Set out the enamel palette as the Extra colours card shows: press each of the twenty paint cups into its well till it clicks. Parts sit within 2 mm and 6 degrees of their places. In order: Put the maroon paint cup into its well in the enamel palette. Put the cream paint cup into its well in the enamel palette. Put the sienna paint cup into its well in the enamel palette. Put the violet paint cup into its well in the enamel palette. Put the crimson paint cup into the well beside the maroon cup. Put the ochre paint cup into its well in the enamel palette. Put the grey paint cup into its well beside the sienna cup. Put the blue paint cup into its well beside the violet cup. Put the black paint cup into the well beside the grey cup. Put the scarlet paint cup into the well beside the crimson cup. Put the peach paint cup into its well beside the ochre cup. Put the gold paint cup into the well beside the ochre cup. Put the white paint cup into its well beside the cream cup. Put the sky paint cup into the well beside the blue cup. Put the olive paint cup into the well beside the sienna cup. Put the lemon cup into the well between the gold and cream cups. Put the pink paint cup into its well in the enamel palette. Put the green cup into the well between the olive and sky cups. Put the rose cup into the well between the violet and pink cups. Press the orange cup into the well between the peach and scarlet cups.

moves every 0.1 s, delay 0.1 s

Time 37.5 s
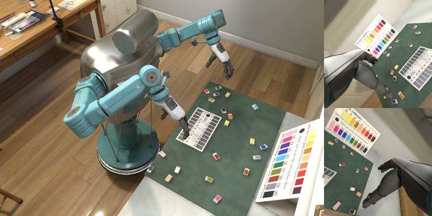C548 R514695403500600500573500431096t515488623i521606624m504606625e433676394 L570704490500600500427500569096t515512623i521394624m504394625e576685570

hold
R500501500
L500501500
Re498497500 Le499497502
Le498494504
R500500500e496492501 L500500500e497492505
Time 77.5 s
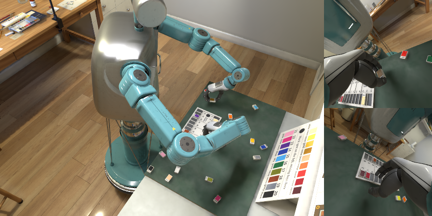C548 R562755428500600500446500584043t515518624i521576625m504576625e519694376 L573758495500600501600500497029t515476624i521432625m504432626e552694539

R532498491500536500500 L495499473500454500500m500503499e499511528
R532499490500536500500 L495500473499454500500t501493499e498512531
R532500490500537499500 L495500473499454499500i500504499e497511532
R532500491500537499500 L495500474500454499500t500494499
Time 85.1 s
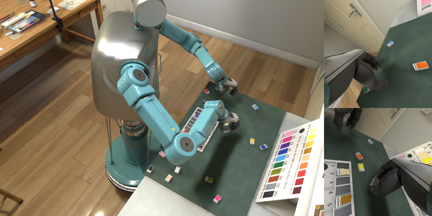C548 R583759445500600500598500522029t515524624i521568626m504568625e518700380 L594757500500600500407500463044t515482624i521424625m504423626e546714561

Rt501511498 L500500501 B503516453
Rt501509498i499494498m501497499 B504518446
Rt500507499i499495499 B505520439
Rt500505499i499496499m500498500 B505522433
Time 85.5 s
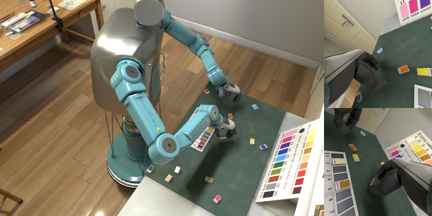C548 R577759437500600500600500509028t516525624i521567626m504568625e504700380 L595757489500600500403500476044t515482624i521424625m504423626e556714555

Rt500504499i500497499m500499500 B505523428
Rt500504499 B506524425
Rt500503500i500498500 B506525422
Rt500505499 B506526421
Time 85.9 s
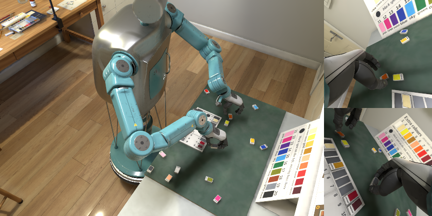C548 R563759421500600499599500484029t515524624i521567625m504568626e481700384 L593757468500600500400500500044t515482624i521424625m504423626e570714543

Rt501508498i500495499m500498499 B506526421
Rt501507499i500495499 B506526422
Rt500505499i500496499 B506525424
B506524428
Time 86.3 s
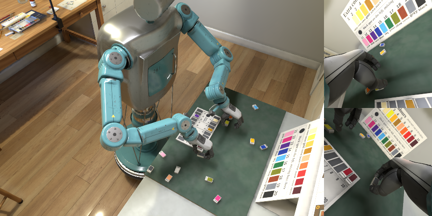C548 R548759411500600499593500463028t516524624i521567626m504568625e457700394 L587757450500600500402500522044t515482624i521424625m504423626e582714527

B506522433
Rt500505499m500499500 B505520438
Ri500497499 B504518444
B503516452
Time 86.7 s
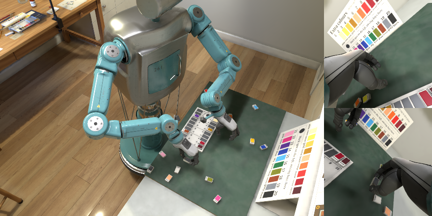C548 R530759404500600499582500443029t515524624i521567626m504568625e439700406 L577757433500600500410500544044t515482624i521424625m504423626e589714510

B502513461
B502510470
Rt501507499i500495499m500498499 B501507479
Rm500497499 B501503488
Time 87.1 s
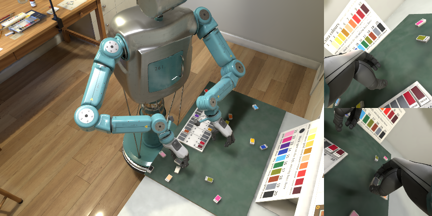C548 R521759402500600499575500434029t515524624i521567625m504568626e430700416 L571757426500600500415500553044t515482624i521424625m504423626e592714500

hold
hold
Rm500498500
Rt500506499i499496499
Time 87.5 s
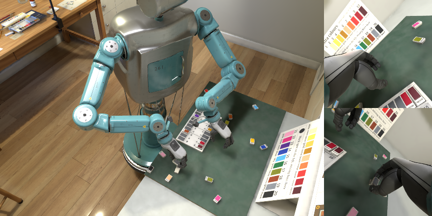C548 R519759402500600499574500433028t516524624i521567625m504568625e428700417 L570757425500600500416500554044t515482624i521424625m504423626e592714498

Rt500505499
Rt500504499i500497499m500499499
hold
Rt500503500i500498500
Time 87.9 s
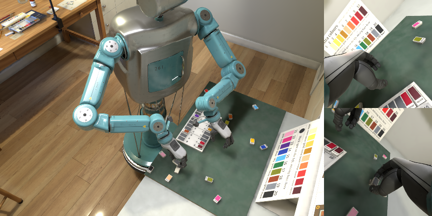C548 R519759402500600499574500433029t516524624i521567625m504568625e428700417 L570757425500600500416500554044t515482624i521424625m504423626e592714498

Rt500507499i500496500m500498500
Rt501511498i499494499m500497499
R500500501i500493498 L501500500
R501498505t501508498i500495498 L507498500500497500500
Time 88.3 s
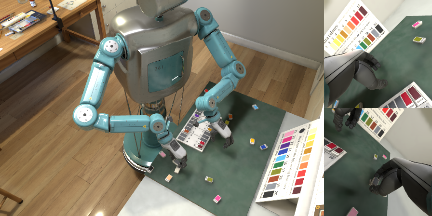C548 R519759402500600499574500433028t516524625i521567626m504568625e428700417 L570757425500600500416500554044t515482624i521424625m504423626e592714498

R503497512501499500500t500506499i500496499m500498500 L516496500500492500500
R507497524501497500500t500505499i500497499m500499500 L532495501500484500500
R510498536500495500500 L547495501500478500500
R511499543500495500500 L557497502500473500500
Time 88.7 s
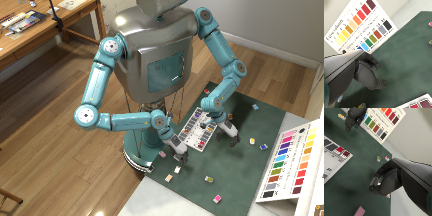C548 R521758407500600500576500434029t516524624i521567625m504568626e429701418 L577756425500600500410500544044t515482624i521424625m504423626e593713499

R512501545500495500500 L560499502500472500500e506490497
R512504546500495500500m500498499 L560502501500471500500e504488494
R512505546500495500500i499496499 L560504501499471499500
R511507545500495500500t501506499 L559507501500472499500
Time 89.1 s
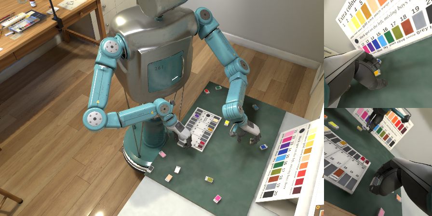C548 R527758428500600500581500441029t516524624i521567625m504568625e436707419 L605756425499600500400499500044t515482624i521424625m504423626e595709497

R511508542500495500500t501507498i500495499e522515507 L556508501500474499500
R508508532501496500500t501508498m500497499 L542508501500480499500
R505507521501497500500t500509498i500494499 L527507500499487499500
R502505510t500511498i499492498m500496499 L512505499499494499500
